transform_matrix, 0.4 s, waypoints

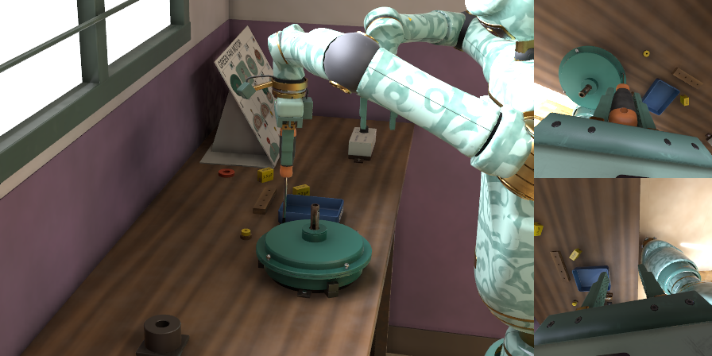R 381 -310 191, 0 0 -100, -99 -17 0, 52. L 533 -28 205, 2 2 -100, 25 -97 -1, 33. Base. Camera 243 1558 801, 19 -91 -37, -98 -21 1
right matrix: 0.169 -0.986 0.001 0.381 -0.986 -0.169 0.002 -0.310 -0.002 -0.001 -1.000 0.191; gripper: 0.052
left matrix: 0.968 0.251 0.021 0.533 0.250 -0.968 0.017 -0.028 0.025 -0.011 -1.000 0.205; gripper: 0.033
base: 0.000 0.000 0.000

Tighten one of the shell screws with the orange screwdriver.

right matrix: 0.168 -0.986 -0.002 0.381 -0.986 -0.168 0.006 -0.310 -0.006 0.001 -1.000 0.192
left matrix: 0.764 0.645 0.020 0.533 0.645 -0.764 0.014 -0.027 0.025 0.002 -1.000 0.199; gripper: 0.023
base: 0.000 0.000 0.001
